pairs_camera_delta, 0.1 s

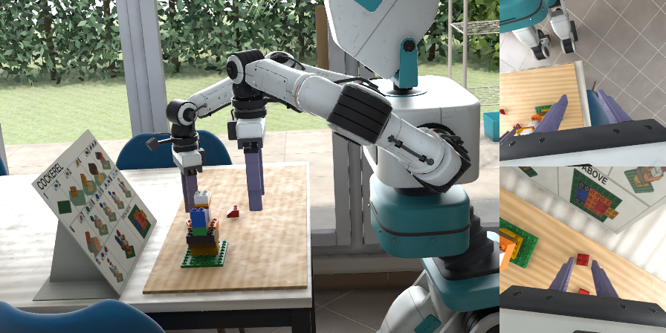R -147 113 1935, 8 95 31, -30 -27 91, 44. L 14 60 1495, 7 95 31, -6 31 -95, 76. Base. Camera 733, -7 -95 -30

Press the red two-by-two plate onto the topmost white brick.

R: position x=+1 y=+17 z=+6 | L: position x=+0 y=+0 z=+0 | base forward=+0 left=+0 turn_left=+0.0
